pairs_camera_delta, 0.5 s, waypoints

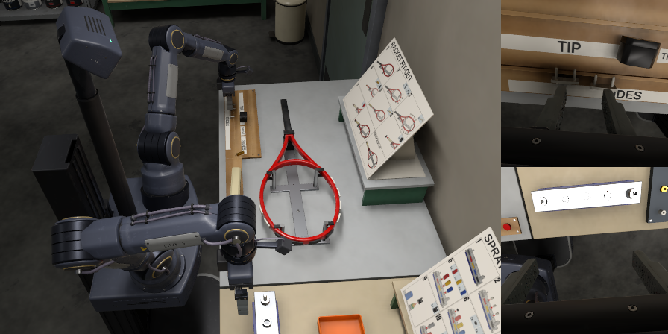R -18 249 993, 2 70 72, 5 72 -70, 110. L -85 -260 1905, 3 70 71, 5 71 -70, 41. Base. Camera 1231, -3 -70 -72

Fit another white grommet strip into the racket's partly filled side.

R: position x=+0 y=+0 z=+0 | L: position x=-3 y=-16 z=+22 rotation rx=+0.2 ry=+0.2 rz=+0.2 | base forward=+0 left=+0 turn_left=+0.0
